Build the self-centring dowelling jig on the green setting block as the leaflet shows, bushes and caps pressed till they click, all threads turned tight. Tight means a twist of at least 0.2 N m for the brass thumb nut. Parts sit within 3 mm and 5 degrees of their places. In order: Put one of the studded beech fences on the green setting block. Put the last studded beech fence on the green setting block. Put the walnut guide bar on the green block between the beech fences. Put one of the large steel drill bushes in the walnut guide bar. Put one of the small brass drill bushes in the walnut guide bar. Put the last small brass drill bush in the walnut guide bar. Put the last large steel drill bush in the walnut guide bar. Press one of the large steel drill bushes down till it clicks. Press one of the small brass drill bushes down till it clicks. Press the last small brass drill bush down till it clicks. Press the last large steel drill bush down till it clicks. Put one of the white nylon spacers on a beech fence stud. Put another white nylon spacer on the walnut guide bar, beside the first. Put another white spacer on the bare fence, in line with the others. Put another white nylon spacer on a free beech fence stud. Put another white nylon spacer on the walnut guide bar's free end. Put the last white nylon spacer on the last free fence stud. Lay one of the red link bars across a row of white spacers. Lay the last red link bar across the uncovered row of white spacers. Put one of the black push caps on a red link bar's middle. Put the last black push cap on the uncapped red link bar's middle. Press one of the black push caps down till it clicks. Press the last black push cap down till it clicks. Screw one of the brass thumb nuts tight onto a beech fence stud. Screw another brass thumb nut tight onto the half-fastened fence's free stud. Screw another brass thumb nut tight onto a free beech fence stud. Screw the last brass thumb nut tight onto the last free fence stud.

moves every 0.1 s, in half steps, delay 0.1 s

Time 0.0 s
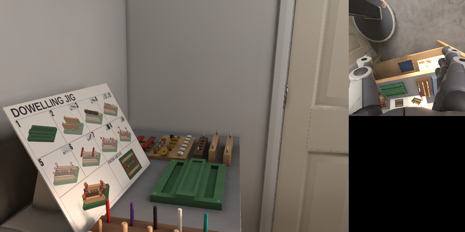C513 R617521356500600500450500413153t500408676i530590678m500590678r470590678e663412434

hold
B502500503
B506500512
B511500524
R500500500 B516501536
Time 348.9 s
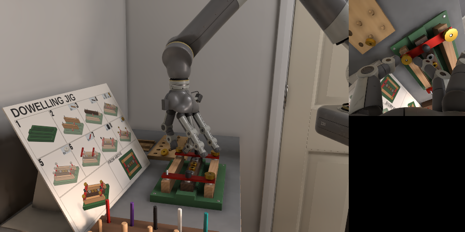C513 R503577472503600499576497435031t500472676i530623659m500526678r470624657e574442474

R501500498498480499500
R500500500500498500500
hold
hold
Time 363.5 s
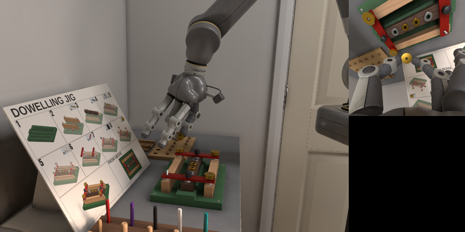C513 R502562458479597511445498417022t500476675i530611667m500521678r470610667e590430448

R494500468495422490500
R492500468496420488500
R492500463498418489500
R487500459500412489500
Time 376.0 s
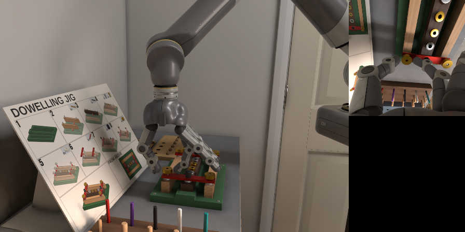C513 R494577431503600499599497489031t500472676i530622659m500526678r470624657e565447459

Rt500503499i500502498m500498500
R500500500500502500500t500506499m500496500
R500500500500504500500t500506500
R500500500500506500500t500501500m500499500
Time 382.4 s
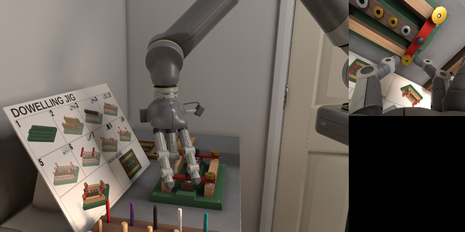C513 R494577431503600499540498409032t500472676i530625656m500526678r470623658e566445450

R500502500496390501500
R502502501496392501500
R500500500496400501500
R500500500498436499500
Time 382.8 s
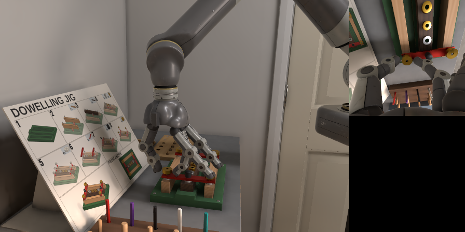C513 R494577431503600499598497478032t500472676i530625656m500526678r470623658e564447459

R500500500500478500500
hold
hold
R500500500500502500500t500503500m500496500
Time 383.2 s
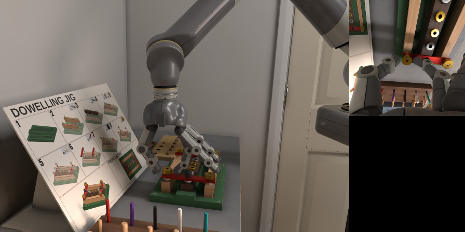C513 R494577431503600499599497488032t500472676i530625656m500526678r470623658e564447459

R500500500500504500500t500505500m500495500
R500500500500508500500m500495500
R500500500500516500500t500501500m500499499
R500500500503550499500t500501499i500496503m500495498r500499500
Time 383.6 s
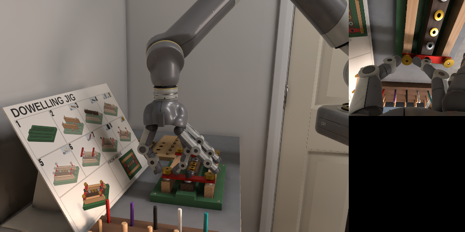C513 R494577431503600499599497483025t500475676i530625656m500523679r470623658e564447459

R500500500503588499500i500493506r500497503
R500498500504606499500t500502499i500493506m500495499r500496503
R500498500504610499500i500494505r500498502
R500500500504610499500i500492506r500498501
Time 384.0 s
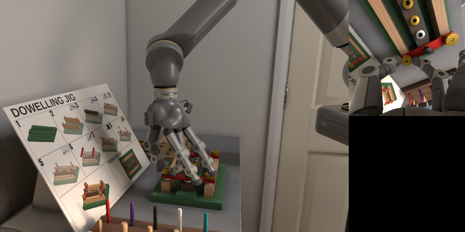C513 R494577431504600499567497426023t500475675i530619662m500521678r470619662e565446454

R500500500504610499500r500496503
R500498500504610499500
R499500502504610499500i500497502r500495504e508498458
R500500500504610499500
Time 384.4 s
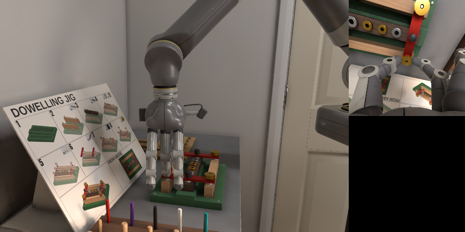C513 R494577431504600499488500401023t500475675i530612667m500521678r470615665e566445447

R500498500504610499500
R500500500504612499500r500500499
R502500501504612499500
R502500501504610499500r500500499
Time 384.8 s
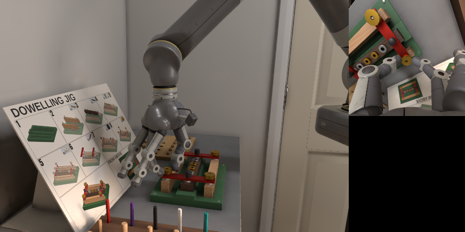C513 R494577431504600500416503445023t500475675i530611668m500521678r470612667e568446438

R502500501504610499500r500498501
R502500501504610499500
R500500500504610499500
R500500500504610501500
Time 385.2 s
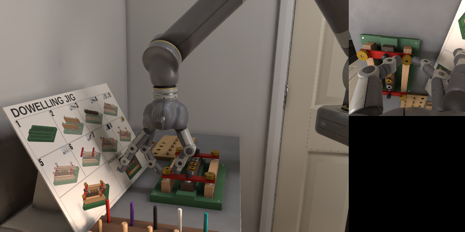C513 R494577431504600500404504527023t500475675i530611668m500521678r470611667e569447430

R500500500504610501500e508512454
R502500501503610499500
R500500500503610499500
R500500500504610499500
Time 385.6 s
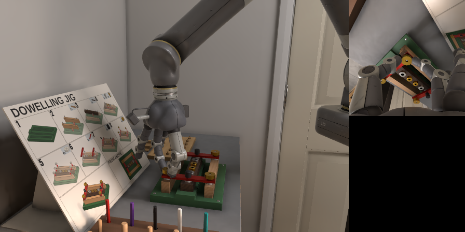C513 R494577431503600499458502591023t500475675i530611668m500521678r470610667e570449420

R501500498504610499500
R501500498504610499500
R500500500504610499500t500502500
R500500500504610499500
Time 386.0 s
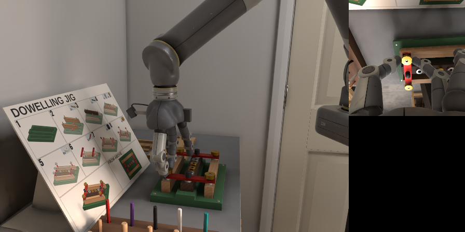C513 R494577431503600499541499591023t500475675i530611668m500522678r470610667e572454410

R500500500504612499500m500495498
R500500500504610499500e505542444
R500500500503604499500
R500500500503568499500
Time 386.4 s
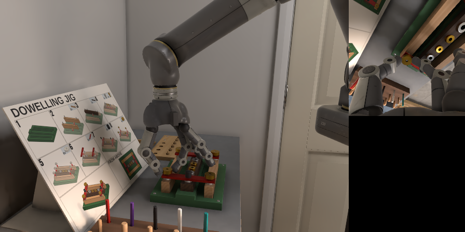C513 R494577431503600499596497529023t500475675i530611668m500522678r470610667e573462399

hold
R500500500500502500500
hold
Rt500501500m500496499
R500500500500494500500m500499500
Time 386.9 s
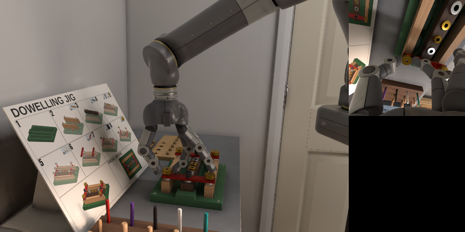C513 R494577431503600499600497509023t500476675i530611668m500522678r470610667e573465395

R500500500500484500500t500499500m500501500
R500500500498448499500t500498500m500502500
R500500500497410501500t500497500m500503500
R499500502496394501500
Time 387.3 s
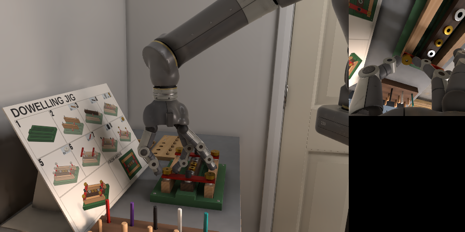C513 R494577430504600499596497528025t500475676i530611668m500523678r470610667e573463397

R502498501496390501500i500503498r500503498
R500498500496388501500i500508494m500501500r500508494
R500500500496390501500t500499500i500510492m500501500r500510493
R500500500496390501500i500510493r500509494
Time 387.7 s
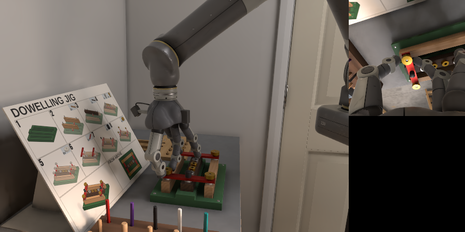C513 R494577431503600499542499591030t500473676i530613666m500525678r470613666e572455408

R500498500496390501500i500507495r500506495
R500498500496390501500i500504497r500504497
R500500500496390501500
R500500500496390501500i500500499r500505496
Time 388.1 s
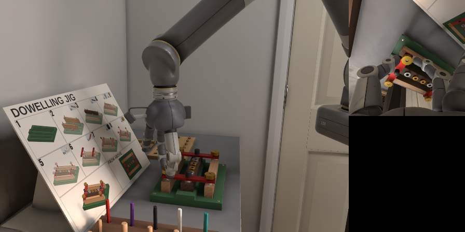C513 R494577431504600499459502591031t500472676i530624657m500526678r470621660e570450419

R502500501496390501500i500502498r500502498
R500498500496390501500i500504496
R500500500496390501500i500503497r500502498
R499500502496390501500i500505496
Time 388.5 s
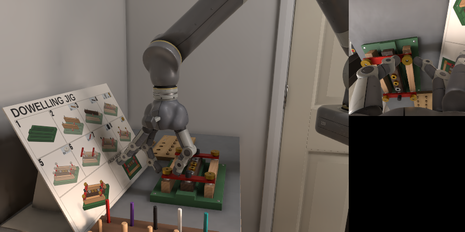C513 R494577430504600499404504529031t500472676i530621660m500526678r470622659e569447429

R501500503496390501500e497496533
R500500500496390501500i500504496
R501500498496390501500i500501499
R500500500497390501500
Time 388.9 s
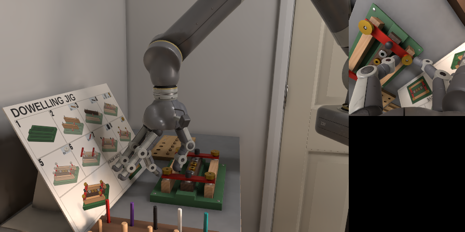C513 R494577431503600499416503446031t500472676i530625657m500526678r470623659e568446437

R499500502497390501500
R500500500496390501500
R500500500496390501500
R500500500496390501500
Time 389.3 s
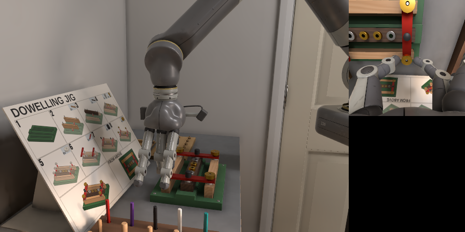C513 R494577431503600500486500401031t500472676i530625657m500526678r470623659e567445445

R500500500496390501500
R500500500496390501500
R500500500497390501500
R500500500497392501500
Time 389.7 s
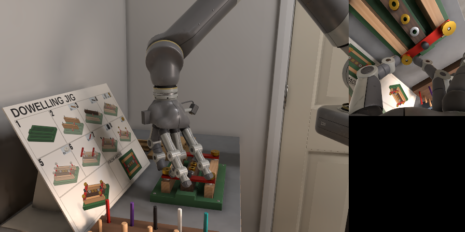C513 R494577431503600499566497425031t500472676i530625657m500526678r470623659e565446453

R502500501496398499500
R499500502498432499500
R497500501499474502500e500500500
R501500498
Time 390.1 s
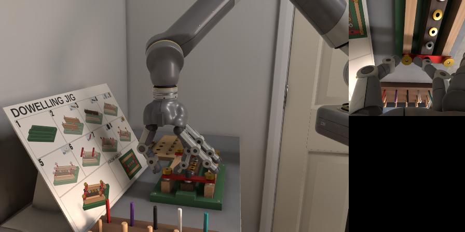C513 R494577431503600500599497486031t500472676i530625657m500526678r470623659e564447460

hold
Rt500502500m500497500r500502498
R500500500501502498500t500505500m500495500
R500500500501504498500m500495500
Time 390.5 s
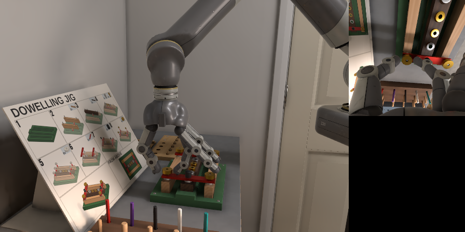C513 R494577431503600500599497488031t500472676i530625657m500526678r470623659e564447459

R500500500500506500500t500501500m500499500r500502498
R500500500500510500500t500502499i500496503m500495498r500500499
R500500500500542500500i500494505r500498502
R500500500502582501500t500503499i500493506m500494498r500497502
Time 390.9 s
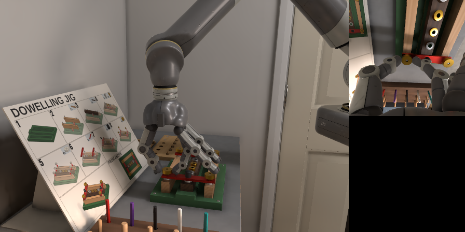C513 R494577431504600500599496483025t500475676i530624658m500523678r470621660e564447459

R500498500504604499500i500493506r500499501
R500498500504610499500i500492506m500496499r500499501
R500500500504612499500i500495503
R500500500504610499500i500497502
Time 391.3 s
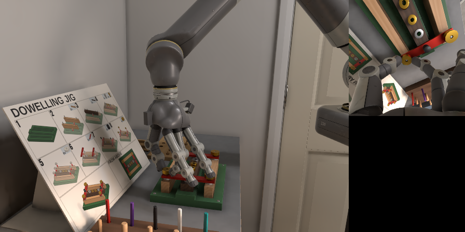C513 R494577431503600499562498422022t500476675i530615665m500521678r470616664e565446452

R500500500503610499500i500498501
R500500500503612499500
R500500500504610499500
R500500500504610499500e507498456
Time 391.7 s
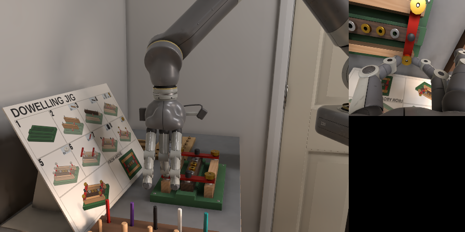C513 R494577431504600499481500402022t500476675i530611667m500521678r470617664e567445445

R502500501504610499500
R502500501504610499500
R502500501504610499500
R500500500504610499500
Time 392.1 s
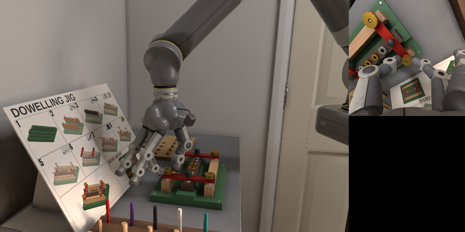C513 R494577431503600499408503460023t500476675i530611667m500521678r470617664e568446434

R500500500503612499500
R502500501503612499500
R502500501504610499500
R500500500504610499500
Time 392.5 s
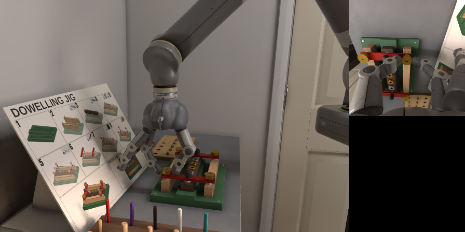C513 R494577431503600499406504534023t500476675i530611667m500521678r470617664e569447428

R500500500504610499500
R500500500504610499500
R500500500504610499500e507520450
R501500498503610499500
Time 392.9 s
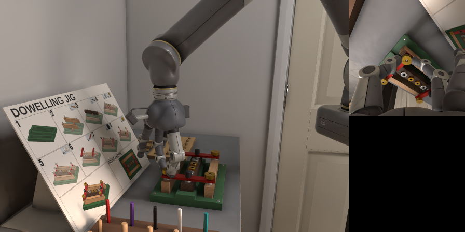C513 R494577431503600499464502593022t500476675i530611667m500521678r470617664e570450419

R501500498504610499500
R500500500504610499500
R500500500504610499500
R500500500504610499500
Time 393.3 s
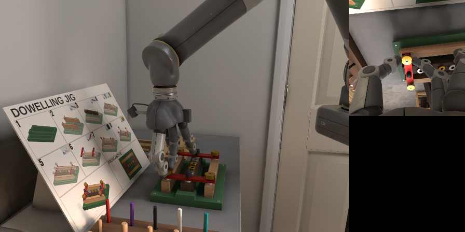C513 R494577431503600499547499588023t500476675i530611667m500522678r470617664e572455408

R500500500504610499500
R500500500504610499500
R500500500503576499500
R500500500500530500500
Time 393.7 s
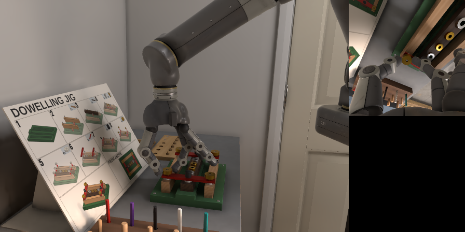C513 R494577431503600499598497522023t500476675i530611667m500522678r470617664e573463397

hold
hold
R500500500500492500500m500496499
R500500500500480500500t500501500m500498500
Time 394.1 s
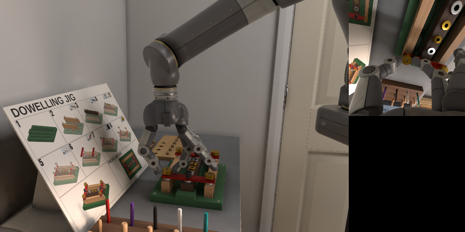C513 R494577431503600499600497509023t500476675i530611667m500522678r470617664e573465396

R500500500498446499500t500499500m500501500
R500500500497408501500t500498500m500502500
R500500500497392501500t500497500m500503500
R500498500496390501500
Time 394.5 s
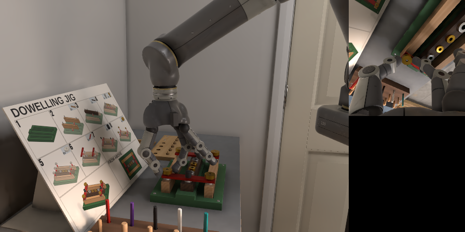C513 R494577431503600499588498548025t500475675i530611667m500523678r470617664e573460401

R500498500496388501500t500498500
R499500502496388501500i500506496m500502500r500503497
R502500501496390501500i500510493r500505495
R500500500496390501500i500511492
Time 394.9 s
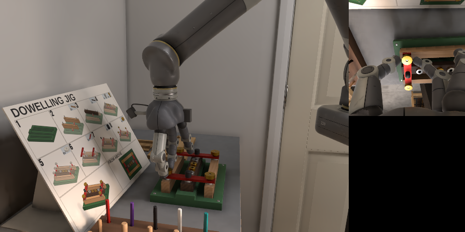C513 R494577431503600499509500600030t500472676i530614666m500525678r470617664e571451415

R500498500497390501500i500508494r500509492
R500498500497390501500r500508493e496486537
R502500501496390501500i500502498
R500500500496390501500
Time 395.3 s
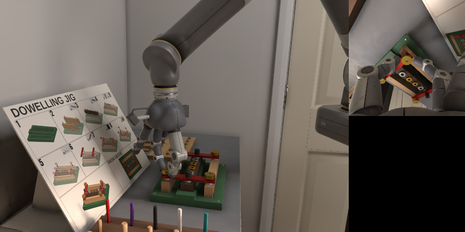C513 R494577431503600500439502579031t500472676i530624658m500526678r470620661e570449421

R499500502496390501500i500502498r500505496
R500500500496390501500
R500500500496390499500r500503497
R502500501498392499500
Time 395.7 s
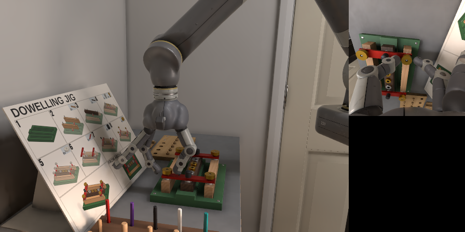C513 R494577431503600499400503505031t500472676i530622659m500526678r470624658e569446431

R502500501496392501500
R500500500496390501500i500503497
R499500502496390501500
R500500500496390501500
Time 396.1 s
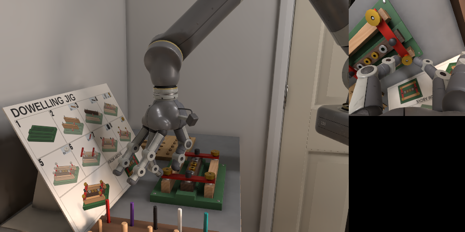C513 R494577431503600499431502428031t500472676i530622659m500526678r470625657e567445440

R500498500496390501500e496500528
R500498500496390501500i500504496
R500500500497390501500
R499502502497390501500
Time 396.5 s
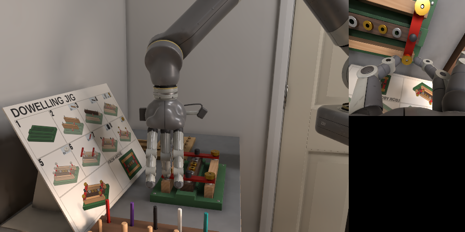C513 R494577431503600499509499400031t500472676i530622659m500526678r470625657e566445447

R500500500496390501500
R500500500496390501500
R500500500496392501500
R500500500496398501500
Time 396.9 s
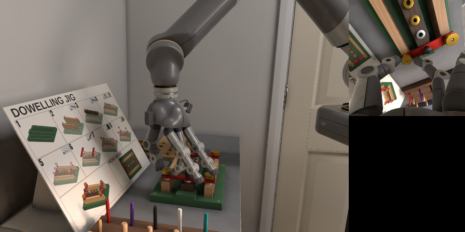C513 R494577431503600499587497451031t500472676i530622659m500526678r470625657e565447457

R500500500498436499500
R500500500500478500500
hold
hold
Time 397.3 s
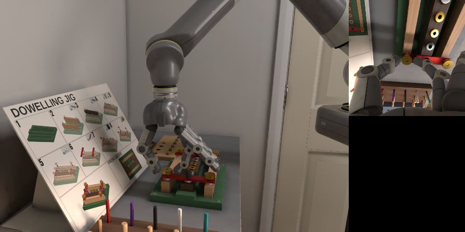C513 R494577431503600499599497489031t500472676i530622659m500526678r470625657e564447460

R500500500500504500500t500503500i500503498m500496500
R500500500500506500500t500504500m500495500
R500500500500506500500t500504500m500495500
R500500500500514500500t500501500i500501499m500498499
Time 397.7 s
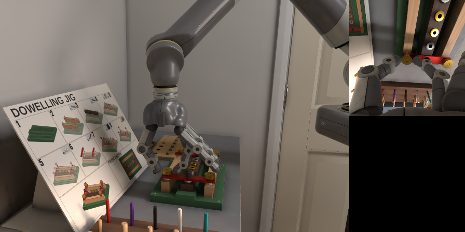C513 R494577431503600499599497486027t500474676i530623658m500524678r470625657e564447460

R500500500503550499500t500501499i500496503m500496498r500496504
R500500500503588499500i500493506r500493506
R501500498504602499500t500503500i500493506m500495499r500493506
R500498500504604499500t500502500i500493505
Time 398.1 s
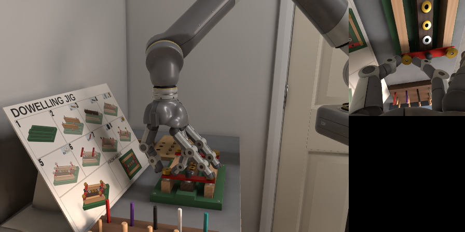C513 R494577431504600499587496451023t500475675i530621660m500522677r470622660e565447456

R500498500504604499500i500493505r500495504
R500500500504604499500i500494504
R500500500504604499500t500503499m500496499r500496503e508496460
R500500500502604501500
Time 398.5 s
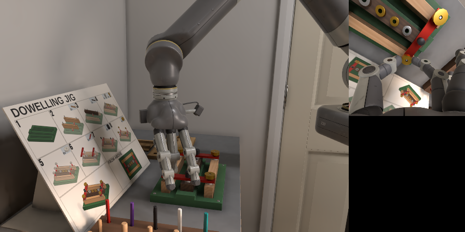C513 R494577431504600500514499401023t500476676i530612666m500521678r470615665e566445447

R500500500504604501500
R502500501504604499500i500499501r500499501
R500500500503604499500
R500500500503604499500
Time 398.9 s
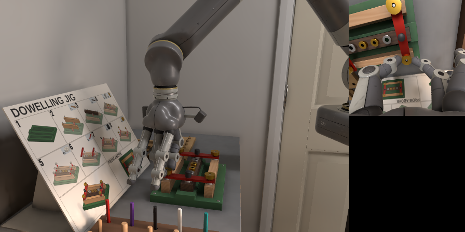C513 R494577431503600500447501416022t500476676i530611667m500521678r470614666e567445441

R502500501504604499500r500502498
R502500501504604499500
R500500500503604499500
R500500500503604499500r500498501
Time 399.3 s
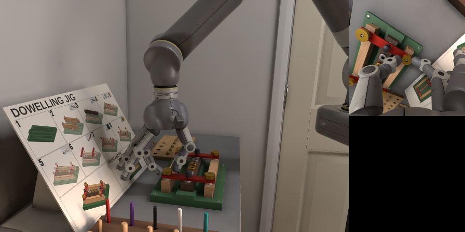C513 R494577431503600500402503481022t500476675i530611668m500521678r470614666e568446434

R502500501504604499500r500496503e505510455
R502500501504604499500
R500500500504604499500
R500500500503596499500
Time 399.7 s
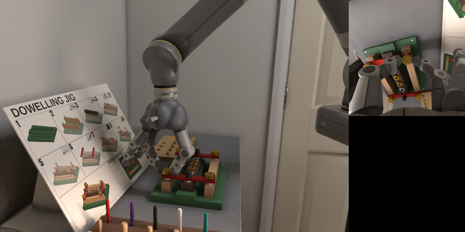C513 R494577431503600499419503558022t500476675i530611668m500521678r470612667e570448425

R500500500502560501500
hold
R502502501500502500500
hold
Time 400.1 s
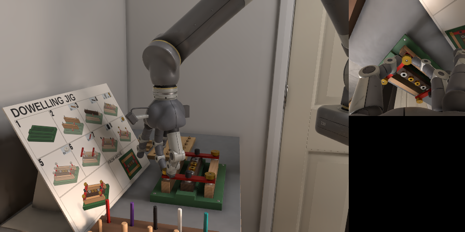C513 R494577431503600499454502589023t500476675i530611668m500522678r470611668e570449420

Rt500502500m500496499
Rt500501500m500499500
R502504501t500499500m500501500
R502506501500502500500t500498500m500502500
Rt500497500m500503500
